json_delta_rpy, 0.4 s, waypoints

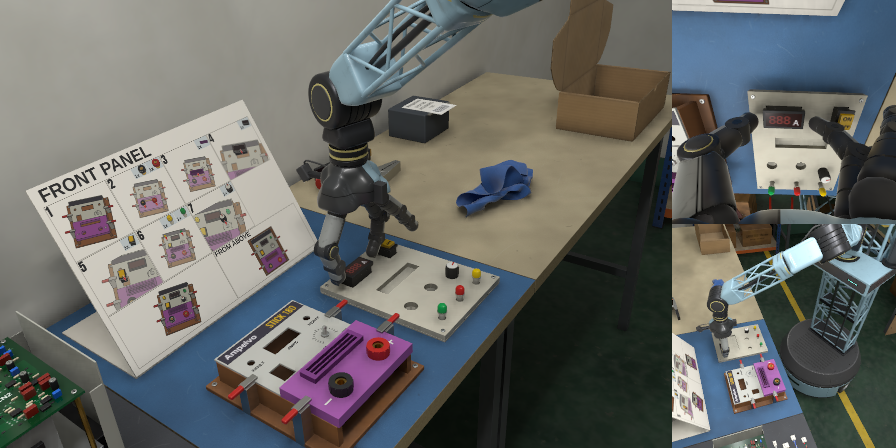R 800 -70 51, 0 0 -100, -44 -90 0, 69, tips 0 -48 176, 30 125 157, 0 45 178, -30 125 157. Camera 592 814 621, 23 -85 -48, -97 -22 -7

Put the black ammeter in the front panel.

{"arm": {"position": {"x": 0.4, "y": 0.0, "z": -8.4}, "rotation": {"roll": 0.0, "pitch": -0.1, "yaw": 0.0}, "grip": 0.43, "thumb": {"thumb_x": 0.0, "thumb_y": 4.0, "thumb_z": 0.0}, "index": {"index_x": 0.0, "index_y": 0.3, "index_z": -0.3}, "middle": {"middle_x": 0.0, "middle_y": -3.0, "middle_z": 0.0}, "ring": {"ring_x": 0.0, "ring_y": 0.1, "ring_z": -0.1}}}
